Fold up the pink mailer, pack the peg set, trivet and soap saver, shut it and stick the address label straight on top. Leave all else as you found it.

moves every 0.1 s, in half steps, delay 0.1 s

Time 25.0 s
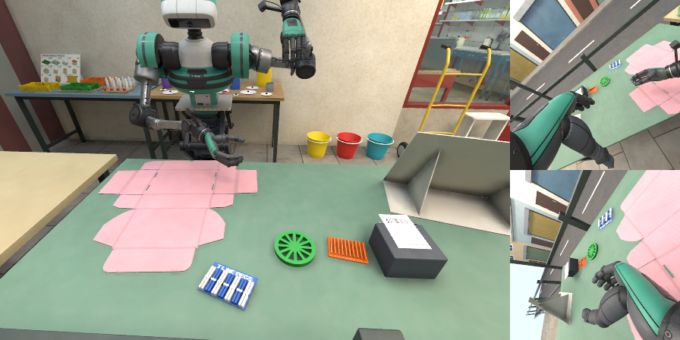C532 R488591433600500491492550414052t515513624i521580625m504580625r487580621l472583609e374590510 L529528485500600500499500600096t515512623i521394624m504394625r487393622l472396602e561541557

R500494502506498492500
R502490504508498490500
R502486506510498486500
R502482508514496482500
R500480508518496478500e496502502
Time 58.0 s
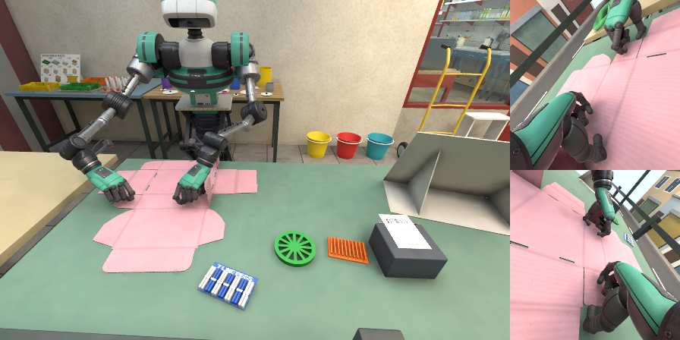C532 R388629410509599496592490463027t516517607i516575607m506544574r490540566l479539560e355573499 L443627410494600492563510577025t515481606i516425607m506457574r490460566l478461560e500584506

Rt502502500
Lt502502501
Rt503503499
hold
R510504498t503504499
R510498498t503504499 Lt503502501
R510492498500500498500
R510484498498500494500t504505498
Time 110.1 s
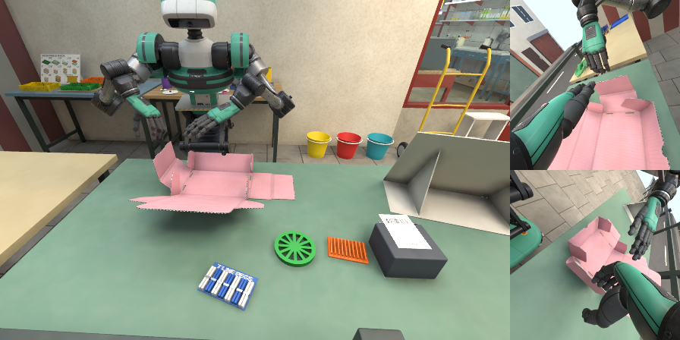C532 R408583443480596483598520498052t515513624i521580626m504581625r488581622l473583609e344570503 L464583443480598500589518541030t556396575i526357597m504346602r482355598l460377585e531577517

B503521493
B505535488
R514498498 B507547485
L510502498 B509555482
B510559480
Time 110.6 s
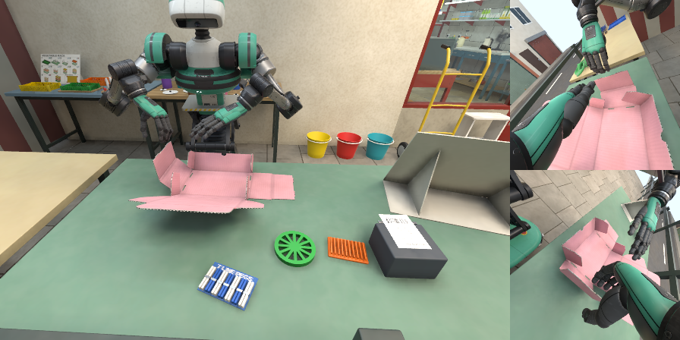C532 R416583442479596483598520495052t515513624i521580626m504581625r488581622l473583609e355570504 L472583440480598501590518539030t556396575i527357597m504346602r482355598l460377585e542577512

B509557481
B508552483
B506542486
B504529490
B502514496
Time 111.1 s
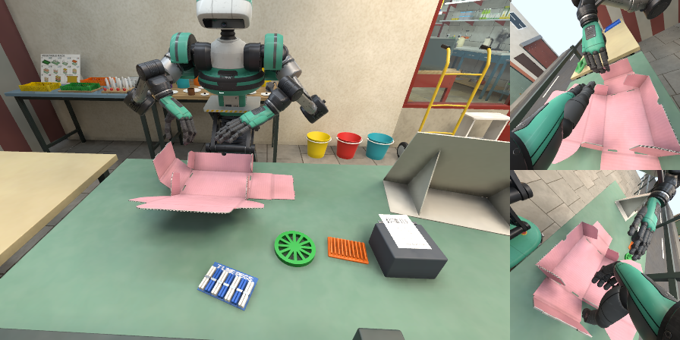C532 R437583439478596485597521489052t515513624i521580626m504581625r488581622l473583609e378570504 L492583433479598502593519533030t556396575i526357597m504346602r482355598l460377585e566577501

L492498503500500498500
hold
hold
hold
hold
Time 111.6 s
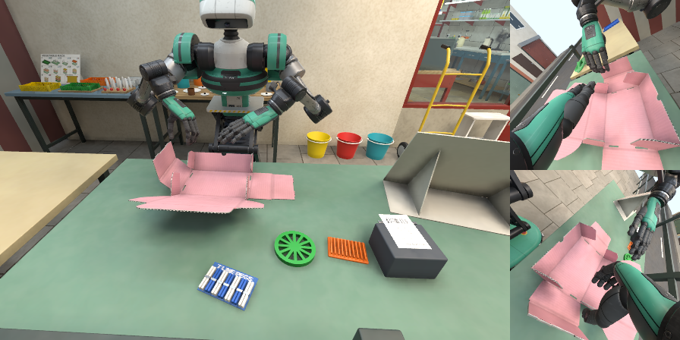C532 R438583438478596485597520488052t515513624i521580626m504581625r488581622l473583609e381570504 L494583433480598502593518532030t556396575i526357597m504346602r482355598l460377585e569577500

hold
hold
hold
Lt509506503i499504504m500506506r500501501
Lt522530518i494515514m499540523r501521516l500506506
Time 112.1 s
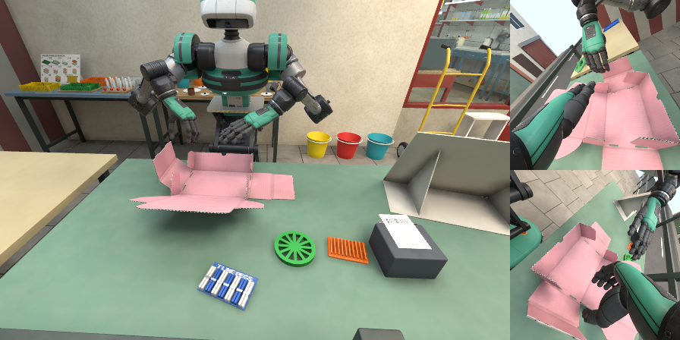C532 R439583438478596485597520488052t515513624i521580626m504581625r488581622l473583609e381570504 L494583433480598502593518532030t556396575i527357597m504346602r482355598l460377585e569577500

Lt515559537i491524520m500588512r504566521l504534519
Lt483582544i491530520m502594473r507595489l514571505
Lt445585531i494524513m503561453r506575453l517572471
Lt446558512i498514506r505534454l508543458
Lt470530499r501506478l506511472
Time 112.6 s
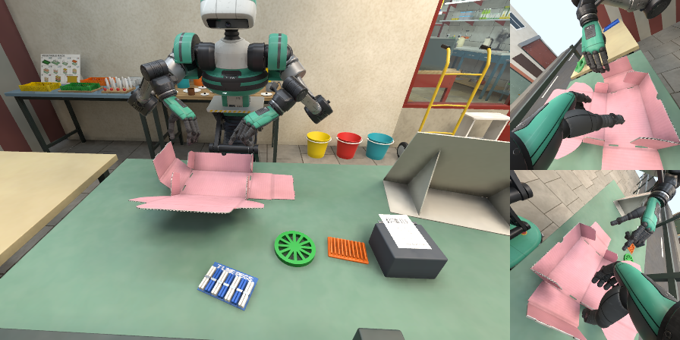C532 R439583438478596485597520488052t515513624i521580626m504581625r488581622l473583609e381570504 L494583433480598502593518532046t551482624i516390622m505452590r489455592l472451590e569577500

Lt488511497m500501494r500501493l504501493
Lt494504498r500499495l502500496
Lt495501499m500500497
Ll501500498
Lt499500500l500500499
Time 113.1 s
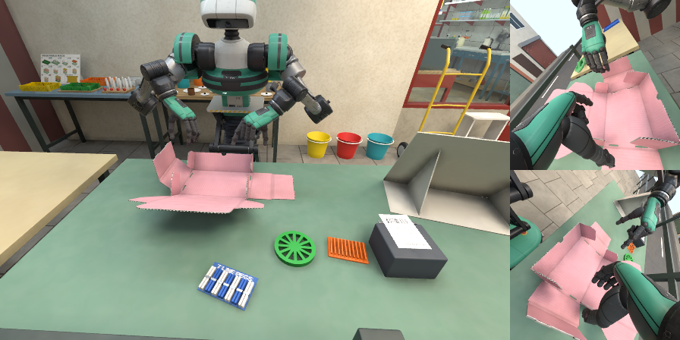C532 R439583438478596485597520488052t515513624i521580626m504581625r488581622l473583609e381570504 L494583433480598502593518532071t516512623i515395623m506456575r490460566l479461560e569577500

hold
Rt500497501i499504501m500494498r500498499
Rt500488501i497513501m500478487r500483493l501491500
Rt500484501i495517500m501467468r501464474l503473493
Rt500483499i495515498m502474460r502464457l506457469
Rt500486497i497512497m501487470r500479458l505468456
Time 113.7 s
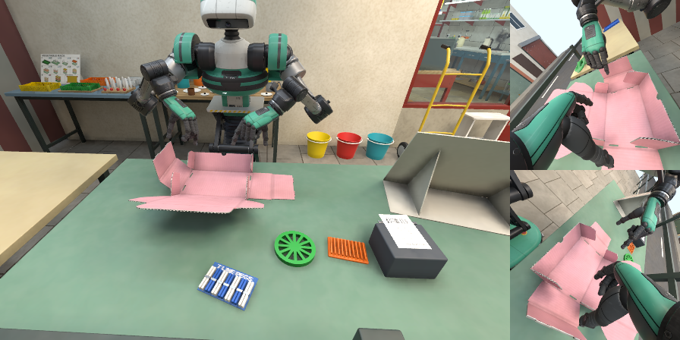C532 R439583438478596485597520488059t515499626i517596626m505550601r489551603l475561605e381570504 L494583433480598502593518532071t515512623i515395623m506456575r490459566l478461560e569577500

Rm501496486r501495473l502487465
Rm500498493l500500482
Rm500500494
Rr500501499
Rl501500498
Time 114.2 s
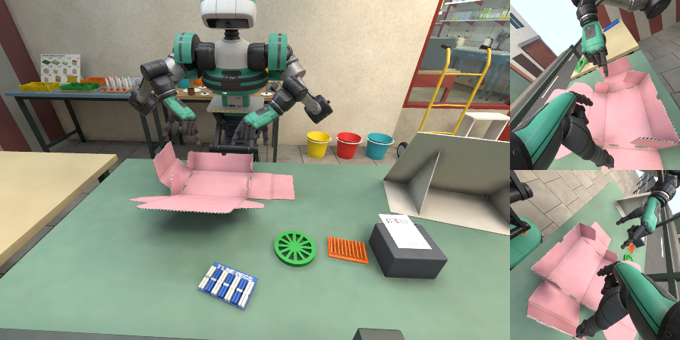C532 R439583438478596485597520488071t515488623i515605624m506543575r490540567l478539561e381570504 L494583433480598502593518532071t515512623i515395623m506456575r490459566l478461560e569577500

Rr500500499
hold
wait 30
R494504478498500498500t500506502i500499501 L474504502499496494500t500494502i500505502
R488510457496500496500t500513502i499493502 L448510507499490488500t500489502i500512502
R485514445495500494500t500516501i499489501 L432512508498488484500t500491501i500510501
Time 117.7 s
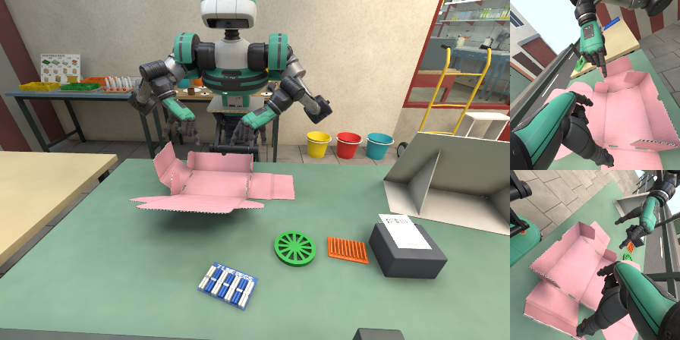C532 R438583435479596484597520488067t515491624i515604624m506544574r490540566l479539559e381570504 L491584433483598502593516534067t515509624i515398625m506456575r490459566l478461560e568577499

R485514445495498494500i500488501 L432512508499488486500
R487512445493498495500t500509499i500491499 L434512508499488486500t500499500
R487512447493500495500t500511500i500490500 L434512508499486486500t500495501i500506501m500500499
R490516455494500497500t500515500i500489500 L434510508498486484500t500498500i500501500m500501500
R491522465t500512500i500489500 L438514508499488486500
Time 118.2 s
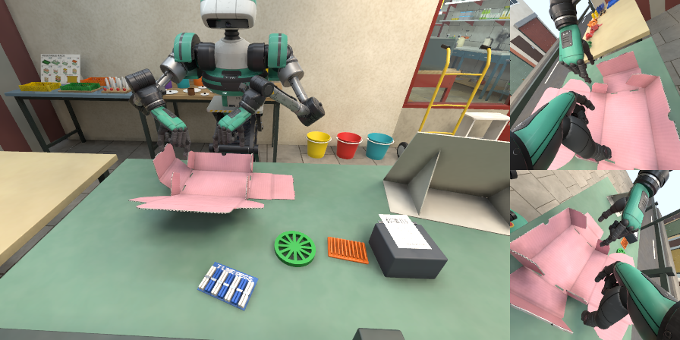C532 R435587421483597480598514488037t515512624i515585626m506544574r490540566l479539559e385569500 L475587435496600501589504545052t515499625i515409626m506456574r490459566l478461560e558577493

R494528480496498498500t500509500i500489500 L460532504499492492500
R497532494t500499500i500495500 L484552502500498496500
R502534500t501503499i501494499m500500499 L500564502
R502534502t500499500i500497500m500500501 L502564504m500499500
R500528502t500503500i500495500m500500501 L502562502
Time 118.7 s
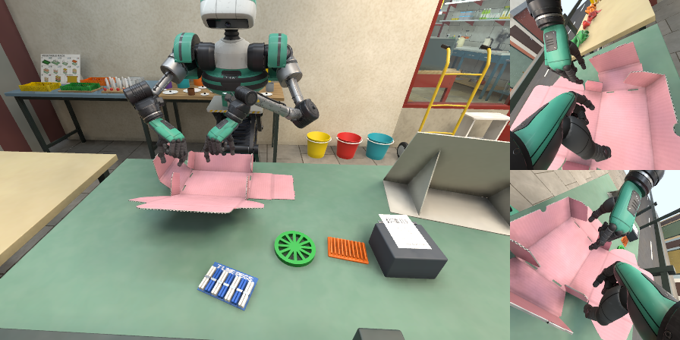C532 R434595417484596478598513489021t515522624i515573625m506544573r490540566l479539559e386570500 L468598436502600501588498548053t515500624i515407625m506457575r490459566l478461560e552579492

R498520500t500500501i500499500 L500558502
R500516500t501509498i501491498m500500498r500501499l500501499 L500550500
R500516502t500501500i500498500m501500500r500501500l500501500 L502544500
R500516502t500504499i500497499 L502540500
R500516500t500509498i500491498m500500498r500500498l500500498 L500540502
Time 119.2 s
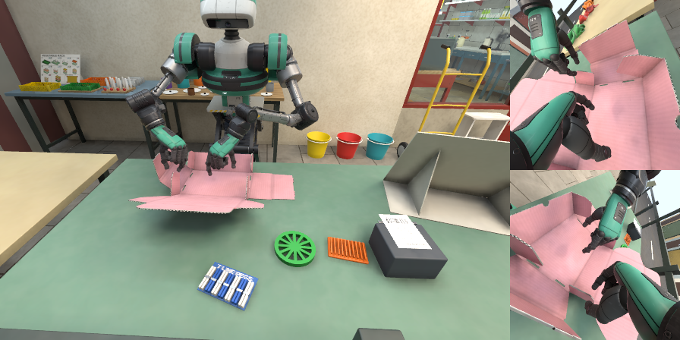C532 R434600418484596478598513488014t516526624i516567625m507543574r490541566l479540559e386572502 L468612435501600501587499548053t515500624i515407625m506456575r490459566l478461560e553583496

R500518500t499499501i499502501m499500500r500499500l500499500 L500540502
R500518500 L500538502
R500516502 L500532500
R502514500i500502500 L500526500
R500516500 L500522500
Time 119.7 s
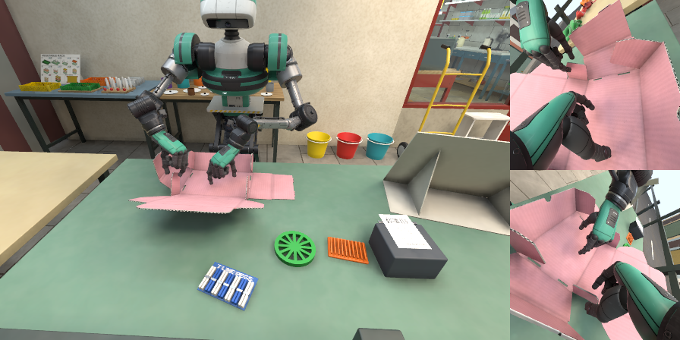C532 R434605418484596478598513488015t514526625i515568626m506543574r490540566l478539559e386574503 L468621435501600501587499549053t515500624i515407625m506456575r490459566l478461560e553586499

R500516500 L500522502
R500516502t501499500 L502522502
R500516500 L502528502
R500512498 L502528502
Li500498501
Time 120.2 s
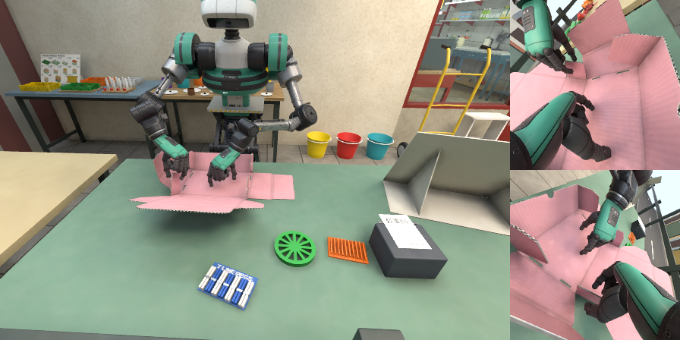C532 R434608418484596477598513488016t515525625i515569625m506543574r490540566l478539559e387575504 L468623435499600499587502549053t515500624i515408625m506456575r490459566l478461560e554587501

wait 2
Li500496500
hold
R497502494 L504528500t501498500i501495499
R497504492
hold
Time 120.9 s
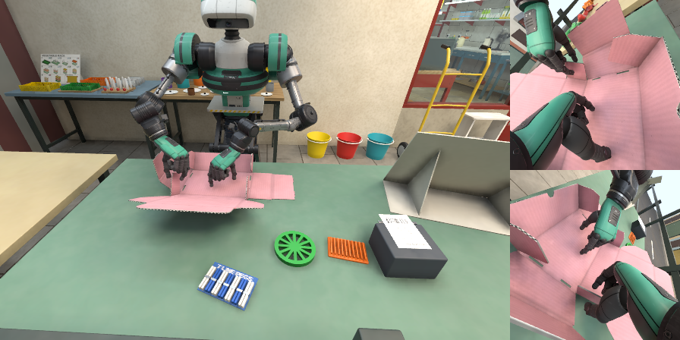C532 R434609418484596477598513488016t515524625i515569625m506543574r490540566l478539559e387575504 L468623436498600498587503548053t515501624i514409626m506456575r490459566l478461560e554587501

Li501495500
Lt500498501i501494500
R500502496
Rt500506500i500495500 L502528502503500494500
R499500494 L502530502502500498500i500493499
Rt500506500i500495500 L502530502502500500500t500494500i500502500m500500499
R497500494t500505500i500494500 Lt500487501i500513501m500500497r500500497l501499498
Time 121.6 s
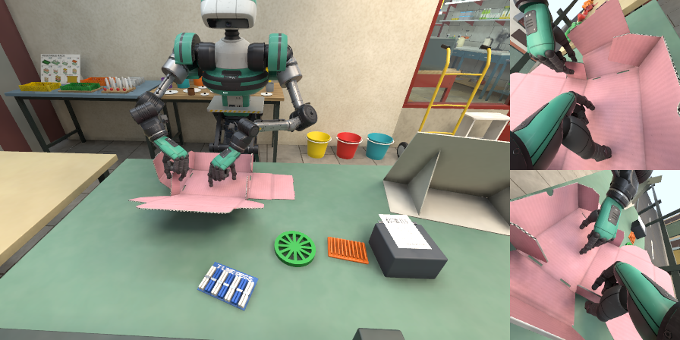C532 R434609417484596477598513488010t515529625i515565626m506543574r490540566l478539559e387575503 L468623435498600498587502548056t515501624i515404626m506456575r490459566l478461560e554587501

Rt499505500i500494500 Lt501478501i501522501
Rt500505500i501494500 Lt501476501i501522501m500500497r500500497l501500497
Rt500506500i501494500 Lt501478501i501520501m500500497r500500497l501500497
Rt500506500i501494500 L506530501t501482500i501514500m500500497r500500497
R500504496t500506500i501494500 Lt501486500i501509500m500500497r500500497l500500498
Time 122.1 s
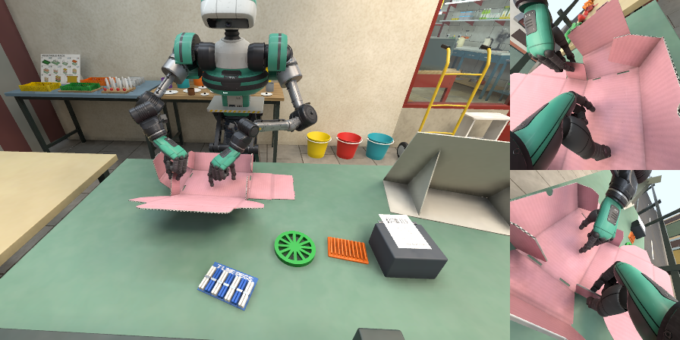C532 R434608417484596477598513488000t515536625i516557626m506543574r490540566l478539559e387575503 L468623435498600498587503548049t515499625i515412626m506456570r490459562l479461556e554587501

Rt500503499i500496499 Lt501490500i501505500m500500497r500500497l500500498
Rt501511495i501489495m500500498r500501499l501501499 Lt500493500i500503500m500500497l500500498
R500504496t502519492i503484492m501500497r500500497l501501497 Lt500495500i500501500m500500497r500499498l500499498
R500504500t503522491i504482491m501500497 Lt500497501i500499500m500500499l500499499
R501502510498500500500m500500497r500500497l501500497 Lt500498501i500498500m500500501r499499501l500499501
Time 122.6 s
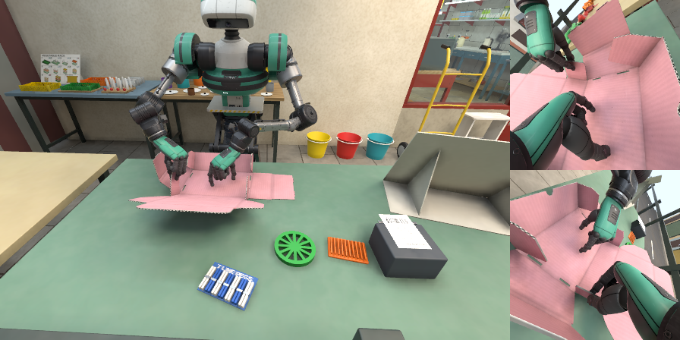C532 R434609417484596477598513488000t515540624i517553626m506543572r490540564l479539558e387575503 L468623435498600498587503548048t515498624i515412626m506456565r490459558l479460553e554587501

R502504522496500500500i503481492m500500497r500500497 Lt500499501i500497500m500500503r499500502l500500502
R504508538494500501500m500500497l500501498 Lm500500504r500500503l500501503
R504514546492500501500m500500497r500501497l500500498 Li500496500r500500503
R507520548492500501500 Lt500500499m500500503r500500503l501500502
R506524542494500501500t502519492i504480491m500500497r500501497l500501498 Ll501500502
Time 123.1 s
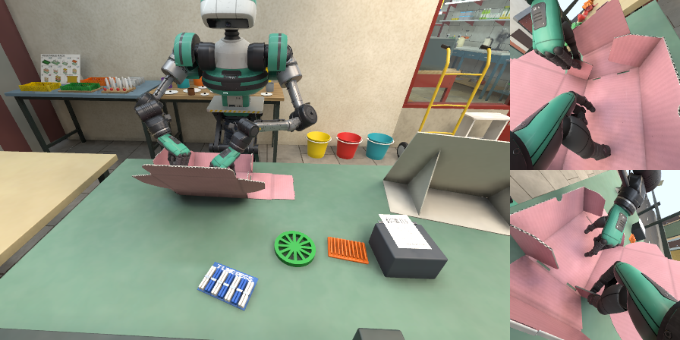C532 R434610424484595473598513487000t515540624i516553626m507543567r490540560l479540554e382578510 L468623435498600499587502548048t515498625i515413626m506456569r490459561l478460555e554587501

R505528534494500501500 Lt500501500m500500502r500501502
R504528524
R502526518498498500500t503519492m500501498r500501499l500501499 Lm500500501l500500501
R501522512498498500500 Li500495499r500500501
R501516506 Lm500500501
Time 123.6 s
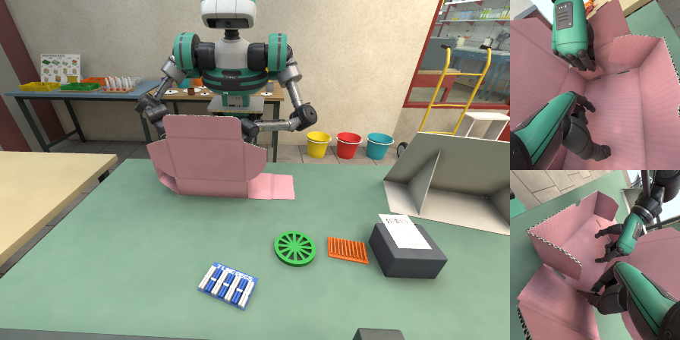C532 R435616432484593467598512487000t515540624i516553626m506544564r490541557l478541552e378582519 L468623435498600498587503548049t515498624i515413626m506456572r490460564l479460557e554587501

Rm500501499r500501499
hold
hold
L511490505499510508500i500495500
L517450506497520514500t500504500i500492500m500500501r500500501l500500501
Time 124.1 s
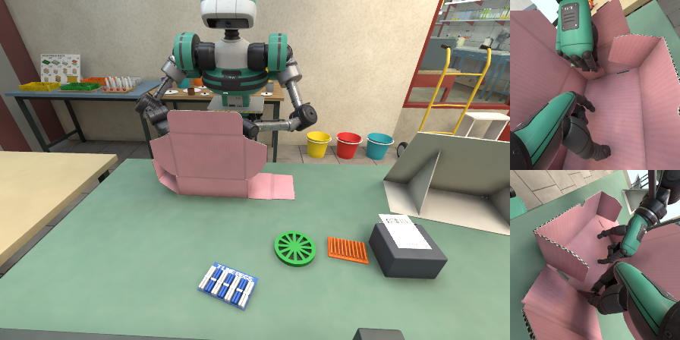C532 R435617433484593466598512487000t515541624i516553626m506545562r490543556l478542551e378582521 L468623435498600499587502548049t515498625i515412625m506456572r490460564l479460558e554587501

L518412504496526522500t500508500i500492500
L521402510496528522500t500508500i500493500m500500502r500500501
L530414515496528522500r500500501
L540430518498530520500
L553450525498530520500
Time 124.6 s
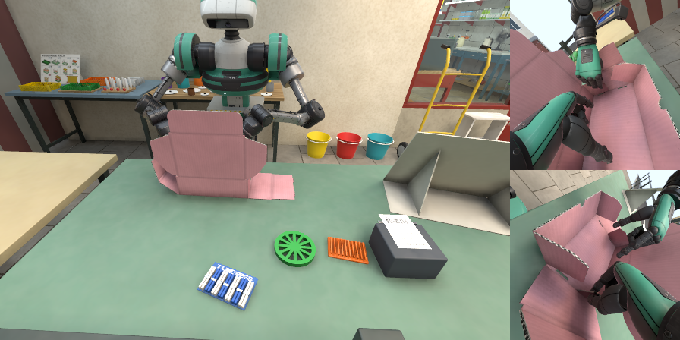C532 R435617433484593466598512487000t515540624i516553625m506545562r490543556l478542551e378582521 L472605438482598497594518529064t515507625i515399625m506456574r490460566l479460559e562583501

L561464530498530520500
L567478534498530520500
L569482534498530522500
L570484536498530522500
L567484534500528520500
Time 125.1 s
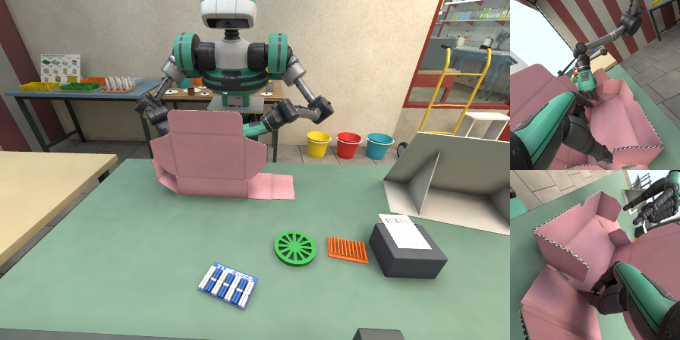C532 R435617433484593466598512487000t515540624i516553625m506545562r490543556l478542551e378582521 L487596445465594500593535504064t515507625i515399625m506456575r490460566l479460559e574581509

L544490522499520512500
hold
hold
hold
Li500499500
